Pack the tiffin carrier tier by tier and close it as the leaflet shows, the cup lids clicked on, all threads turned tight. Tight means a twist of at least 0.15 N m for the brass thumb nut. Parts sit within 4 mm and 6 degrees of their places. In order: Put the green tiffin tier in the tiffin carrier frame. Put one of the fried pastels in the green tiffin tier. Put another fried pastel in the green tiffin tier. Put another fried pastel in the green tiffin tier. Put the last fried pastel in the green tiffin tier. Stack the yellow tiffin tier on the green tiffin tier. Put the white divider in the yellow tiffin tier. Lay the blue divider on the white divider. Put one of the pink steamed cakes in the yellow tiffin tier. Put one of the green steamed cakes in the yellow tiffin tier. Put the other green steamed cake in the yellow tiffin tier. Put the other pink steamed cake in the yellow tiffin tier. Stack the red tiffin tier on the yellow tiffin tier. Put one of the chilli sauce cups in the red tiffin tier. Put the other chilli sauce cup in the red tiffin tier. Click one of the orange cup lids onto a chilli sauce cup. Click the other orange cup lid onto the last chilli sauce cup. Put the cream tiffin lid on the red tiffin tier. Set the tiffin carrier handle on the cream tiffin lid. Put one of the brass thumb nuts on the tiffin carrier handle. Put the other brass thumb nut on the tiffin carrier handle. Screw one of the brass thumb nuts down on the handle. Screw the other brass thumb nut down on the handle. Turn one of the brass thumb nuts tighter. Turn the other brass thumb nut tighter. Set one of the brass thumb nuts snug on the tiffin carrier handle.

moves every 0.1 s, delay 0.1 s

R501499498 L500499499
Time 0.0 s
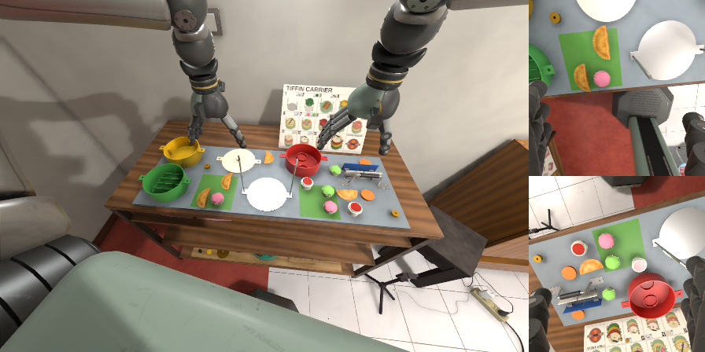C551 R553574336500600501404500527126t500425645i523574647m500574647r477574647e590491270 L464585353500600500596500473126t500576645i523426647m500426647r477426647e405500309 E516551

R501497499 L501496499
R500490499e499492502 L501489498e502491501
R500481498e499483502 L501481498e502482501
R500475498e499478501 L500476498e502478501
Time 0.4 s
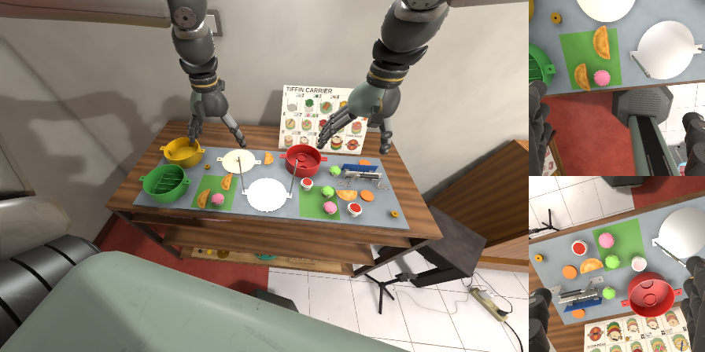C551 R553573336500600500404500527126t500425645i523574647m500574647r477574647e590492270 L464584353500600500596499473126t500576645i523426647m500426647r477426647e405501308 E516551

R501475498e498478501 L500475498e502478501
R501477498e498479502 L500476499e502479501
R500483499e500482503 L500482499e502481503
R500492499e501489504 L501491499e502488503
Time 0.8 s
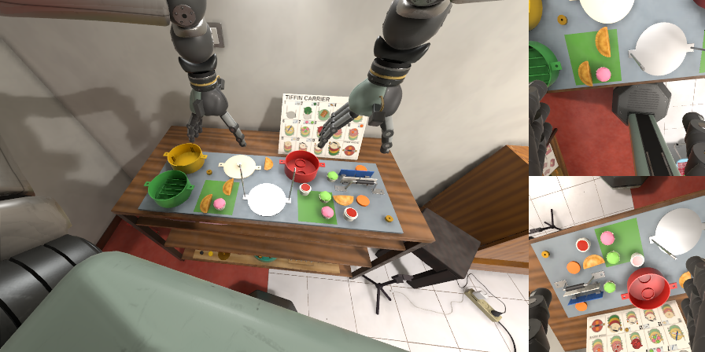C551 R553572336501600501404500527126t500425645i523574647m500574647r477574647e590491270 L464583353501600500596499473126t500576645i523426647m500426647r477426647e405501308 E516551

L501498499
hold
hold
hold
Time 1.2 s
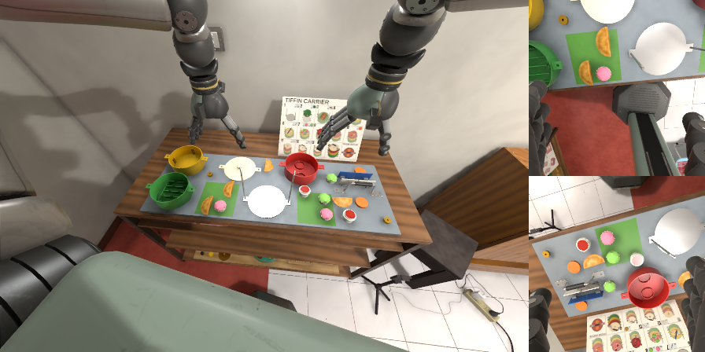C551 R553574336500600500404500527126t500425645i523574647m500574647r477574647e590491270 L464585353500600500596500473126t500576645i523426647m500426647r477426647e405500308 E516551

R503500497501496501500 L501500498500496499500
R506504496501492502500 L502503498499492498500
R511509494502485503500 L503508499497485496500
R516514492502477504500 L505512500496477495500
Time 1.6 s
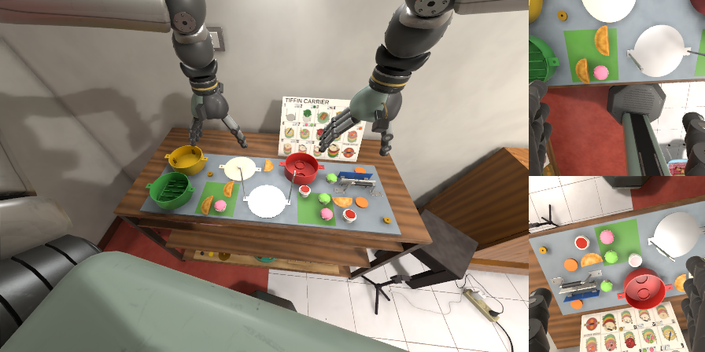C551 R554575335499600501402498519126t500425645i523574647m500574647r477574647e593491269 L465586353503600499598497481126t500576645i523426647m500426647r477426647e404501309 E516551

R521517491503471506500 L506516501495470494500
R523519490504467507500e529510484 L507518501494467493500
R524520489505465506500e529512483 L506519500492465492500
R523519489506466506500e531519487 L506517499491466493500
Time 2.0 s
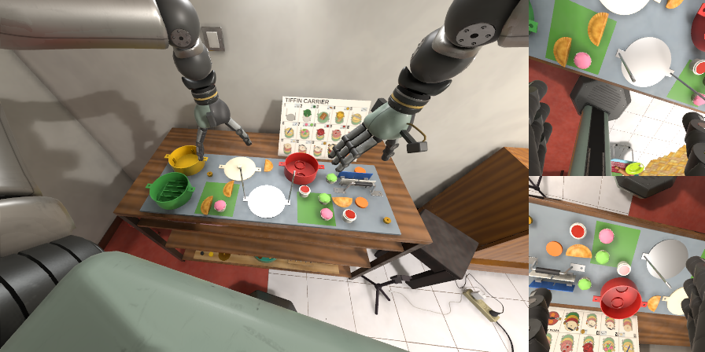C551 R563583332489599503404490474126t500425645i523574647m500574647r477574647e604495263 L467594354514599494596488526126t500576645i523426647m500426647r477426647e399509312 E516551

R523520489507465506500e535527488 L506518500490466493500
R524521490508465506500e534530487 L506518501489467494500
R524521490509466505500e531531486 L505517501489470495500
R524521490510466505500e529532485 L505514500490474496500
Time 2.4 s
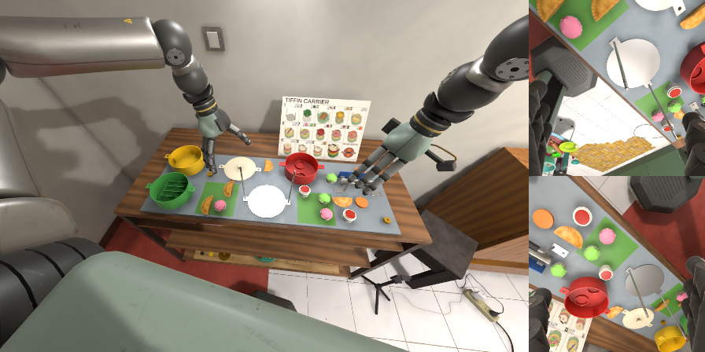C551 R573592328478597505431488429126t500425645i523574647m500574647r477574647e619505257 L470602355528595488569488571126t500576645i523426647m500426647r477426647e394519314 E516551

R523520490511466505500e525529484 L504509499493482497500
R523520489512467505500e521527484 L502505499496489498500
R521518490511470504500e517525487 L501502499
R518514492509475503500
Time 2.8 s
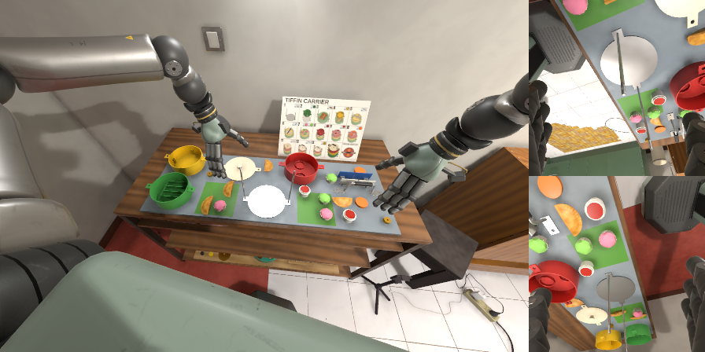C551 R583602324468594507474499403126t500425645i523574647m500574647r477574647e630518249 L471606355535593487550493586126t500576645i523426647m500426647r477426647e391525314 E516551

R512510495507482502500 L499499499500500500500
R506506497504490501500
R502502498502495501500e502506500
hold
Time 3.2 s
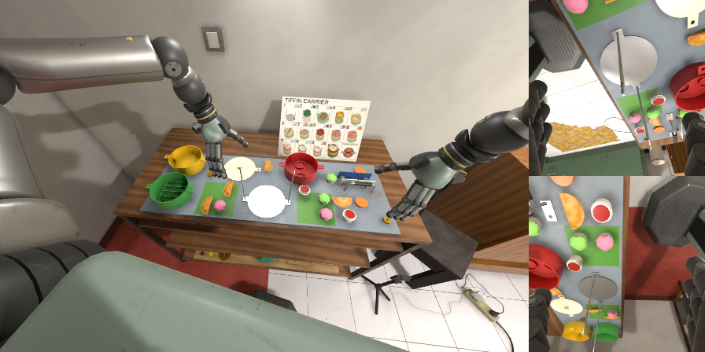C551 R587606323463593507497507400126t500425645i523574647m500574647r477574647e634524245 L471606355535593487550493586126t500576645i523426647m500426647r477426647e390525314 E516551

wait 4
R499499498 L500499498
hold
hold
R500499498
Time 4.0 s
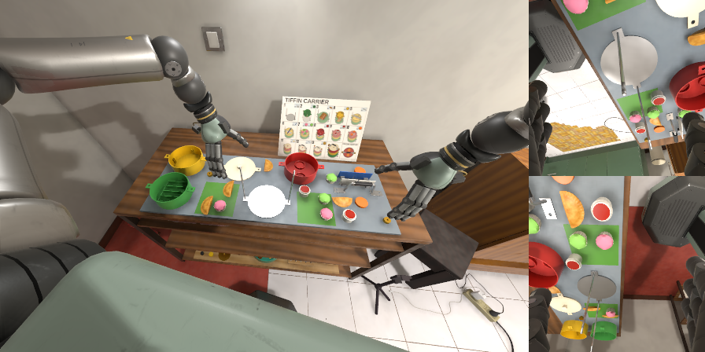C551 R587606322463593507498507400126t500425645i523574647m500574647r477574647e634525245 L471606355535593487550493586126t500576645i523426647m500426647r477426647e390525314 E516551

hold
B501500501
B507503509
B519509523
L498501501 B531516537
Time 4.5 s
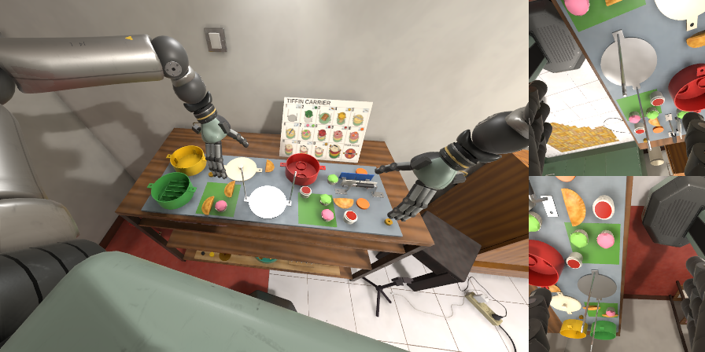C551 R587606323463592508498508400126t500425645i523574647m500574647r477574647e634525244 L471605355535593488550493586126t500576645i523426647m500426647r477426647e391525316 E516551

R496501506499500499500 B538519545
B539520546
B532516539
B521511526
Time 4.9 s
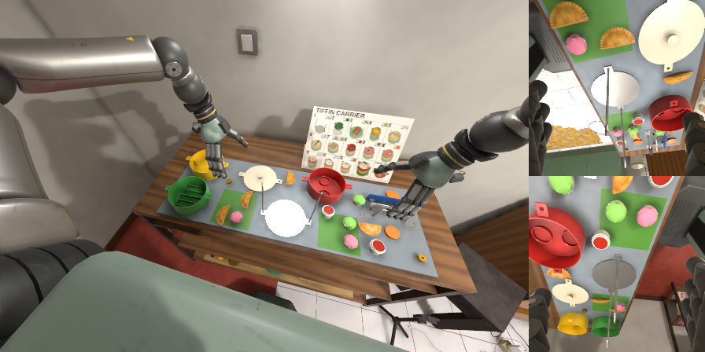C551 R587606322463593506498506400126t500425645i523574647m500574647r477574647e635524239 L471607355535593487550494587126t500576645i523426647m500426647r477426647e393525311 E516551

B508504511
hold
hold
hold
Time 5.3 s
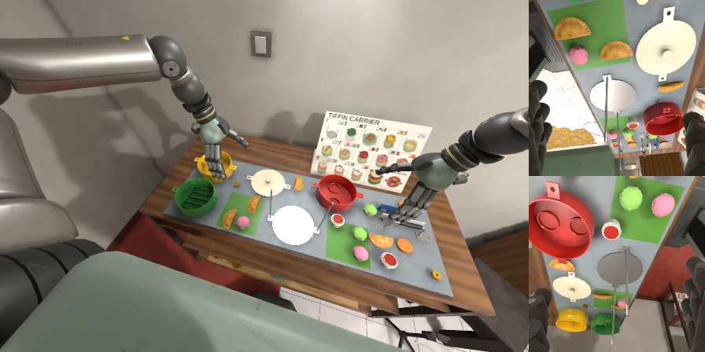C551 R588605321463593507498507400126t500425645i523574647m500574647r477574647e635525244 L471605354535593488550493586126t500576645i523426647m500426647r477426647e390525314 E516551

hold
hold
hold
hold
